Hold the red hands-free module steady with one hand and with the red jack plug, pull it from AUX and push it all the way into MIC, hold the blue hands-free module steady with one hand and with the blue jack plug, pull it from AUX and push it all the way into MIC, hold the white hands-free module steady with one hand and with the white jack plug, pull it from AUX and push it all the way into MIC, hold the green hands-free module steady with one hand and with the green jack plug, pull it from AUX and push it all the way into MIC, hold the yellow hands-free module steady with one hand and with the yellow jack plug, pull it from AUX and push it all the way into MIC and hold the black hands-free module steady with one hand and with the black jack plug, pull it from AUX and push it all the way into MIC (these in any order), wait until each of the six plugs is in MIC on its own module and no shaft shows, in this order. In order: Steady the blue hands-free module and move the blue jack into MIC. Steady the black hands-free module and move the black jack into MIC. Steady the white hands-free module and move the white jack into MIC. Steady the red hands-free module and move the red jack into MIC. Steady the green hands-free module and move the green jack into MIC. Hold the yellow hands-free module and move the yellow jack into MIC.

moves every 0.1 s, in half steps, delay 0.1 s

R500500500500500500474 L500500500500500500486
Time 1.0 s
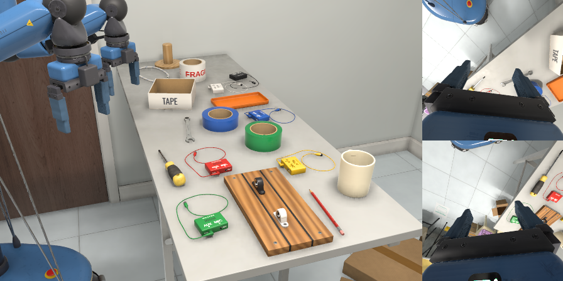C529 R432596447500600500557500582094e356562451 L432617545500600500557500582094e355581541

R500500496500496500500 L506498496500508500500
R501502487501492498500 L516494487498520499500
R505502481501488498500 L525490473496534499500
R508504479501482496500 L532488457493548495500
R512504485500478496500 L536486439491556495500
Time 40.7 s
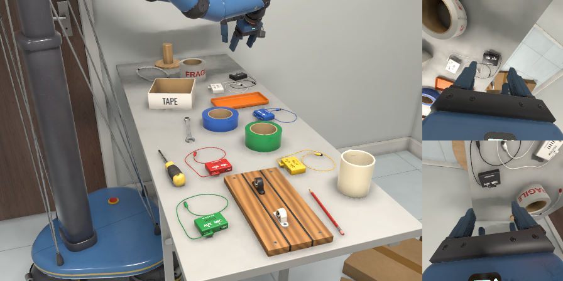C529 R528624677473588538418500442080e484566602 L521620688503600496581500558068e442563668

R508470469483528515500 L460470487501480498500
R504478461475538520500 L453476477501474498500
R496482462471546525500 L454482469501470498500
R487486463469550524500 L461488463501468498500
R480492462465550523500 L467494459501468498500
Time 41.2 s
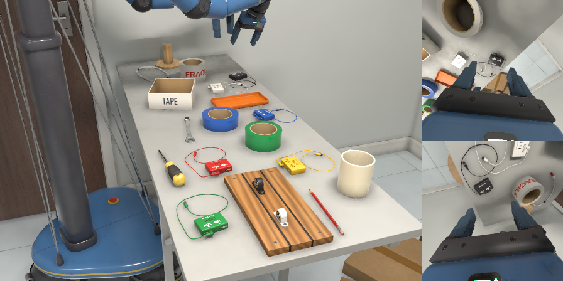C529 R529617669469590530407478471080e486566600 L510613683506600498568498573068e432573664

R477496465465550523500 L470496456501468498500
R476498467466550521500 L472498457499466497500
R477500465465552519500 L471500459499466497500
R477500465464552514500 L471500459499468497500
R478500468468554511500 L471500459500468496500
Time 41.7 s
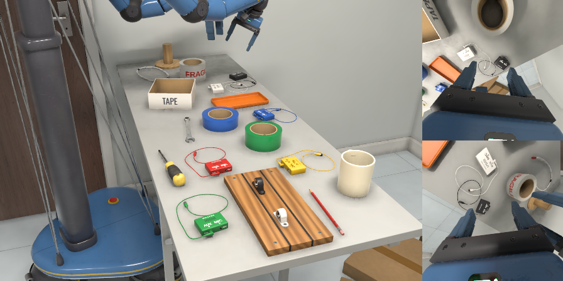C529 R523617659462591517413459527080e483569598 L502612672509600500542496591068e423581658

R479502472476558506500 L470502456498468495500
R482504474483562500500 L470506456497468497500
R481514471481562499500 L472516457497468497500
R477528470476558506500 L474532456496468494500
R468548472469552514500 L481556454496468494500
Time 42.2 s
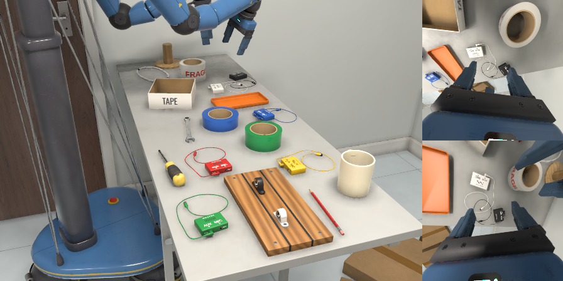C529 R518618651468593517445467577080e476577592 L494614660513599502512496599068e413586652

R460566476460544519500 L489576455496470494500
R459574480456530524500 L498588461497476497500
R462574483459516527500 L503594469497484497500
R470572488471510519500 L505592481499490497500
R482568495486506508500 L504584489498494499500
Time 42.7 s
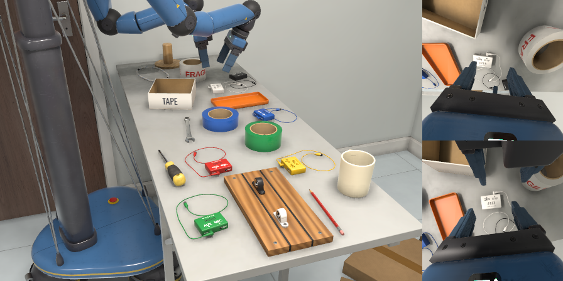C529 R508636644454589496480494598080e475576594 L492635649516599503486499599068e404590648

R492552499496504500500 L503564493
R496536499 L500542496
R500518500 L499522497
R500506500500500500500
hold
